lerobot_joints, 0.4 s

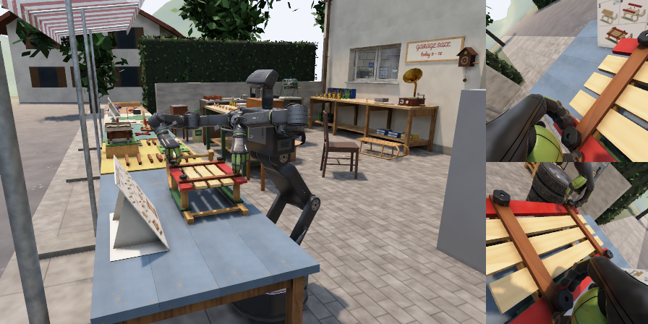R joints 89 15 -76 46 115 -86 -70, 582 -54 180, 1 0 -100, -20 98 0, 40, tips 15 19 124, 24 74 125, 6 74 125, -10 40 66, -21 39 59. L joints 117 49 -110 127 75 -103 128, 418 249 184, 0 -1 -100, -58 -82 1, 40, tips 15 -19 124, 24 -74 126, 7 -74 125, -10 -40 66, -21 -39 59. Torso joints 412. Base. Camera 1257 1432 592, -58 -78 -25, -80 60 0
{"right_j1.pos": 89.4, "right_j2.pos": 15.2, "right_j3.pos": -76.2, "right_j4.pos": 46.3, "right_j5.pos": 114.7, "right_j6.pos": -85.8, "right_j7.pos": -69.8, "right_grip.pos": 41, "right_thumb_x.pos": 15.2, "right_thumb_y.pos": 19.3, "right_thumb_z.pos": 124.0, "right_index_x.pos": 23.7, "right_index_y.pos": 74.3, "right_index_z.pos": 125.4, "right_middle_x.pos": 6.2, "right_middle_y.pos": 74.0, "right_middle_z.pos": 125.0, "right_ring_x.pos": -9.9, "right_ring_y.pos": 40.3, "right_ring_z.pos": 65.8, "right_little_x.pos": -21.1, "right_little_y.pos": 39.0, "right_little_z.pos": 59.3, "left_j1.pos": 116.7, "left_j2.pos": 49.0, "left_j3.pos": -109.9, "left_j4.pos": 126.9, "left_j5.pos": 75.4, "left_j6.pos": -103.1, "left_j7.pos": 127.6, "left_grip.pos": 41, "left_thumb_x.pos": 15.1, "left_thumb_y.pos": -19.5, "left_thumb_z.pos": 124.1, "left_index_x.pos": 24.1, "left_index_y.pos": -74.0, "left_index_z.pos": 125.5, "left_middle_x.pos": 6.6, "left_middle_y.pos": -74.2, "left_middle_z.pos": 125.1, "left_ring_x.pos": -10.2, "left_ring_y.pos": -40.4, "left_ring_z.pos": 65.9, "left_little_x.pos": -21.4, "left_little_y.pos": -39.0, "left_little_z.pos": 59.4, "t1.pos": 412.2, "forward.pos": 0.0, "left.pos": 0.0, "turn_left.pos": 0.0}

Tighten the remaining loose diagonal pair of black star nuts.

{"right_j1.pos": 89.5, "right_j2.pos": 15.2, "right_j3.pos": -76.2, "right_j4.pos": 46.3, "right_j5.pos": 114.5, "right_j6.pos": -85.8, "right_j7.pos": -69.5, "right_grip.pos": 41, "right_thumb_x.pos": 14.8, "right_thumb_y.pos": 18.9, "right_thumb_z.pos": 124.0, "right_index_x.pos": 23.7, "right_index_y.pos": 74.1, "right_index_z.pos": 125.4, "right_middle_x.pos": 5.4, "right_middle_y.pos": 74.9, "right_middle_z.pos": 125.0, "right_ring_x.pos": -9.9, "right_ring_y.pos": 40.4, "right_ring_z.pos": 66.0, "right_little_x.pos": -20.9, "right_little_y.pos": 39.6, "right_little_z.pos": 58.5, "left_j1.pos": 116.5, "left_j2.pos": 48.9, "left_j3.pos": -110.0, "left_j4.pos": 126.5, "left_j5.pos": 75.3, "left_j6.pos": -102.9, "left_j7.pos": 127.3, "left_grip.pos": 41, "left_thumb_x.pos": 15.4, "left_thumb_y.pos": -19.0, "left_thumb_z.pos": 124.1, "left_index_x.pos": 24.1, "left_index_y.pos": -74.5, "left_index_z.pos": 125.5, "left_middle_x.pos": 6.6, "left_middle_y.pos": -74.2, "left_middle_z.pos": 125.1, "left_ring_x.pos": -10.3, "left_ring_y.pos": -40.5, "left_ring_z.pos": 65.4, "left_little_x.pos": -21.1, "left_little_y.pos": -39.1, "left_little_z.pos": 59.4, "t1.pos": 412.2, "forward.pos": 0.0, "left.pos": -0.2, "turn_left.pos": 0.0}
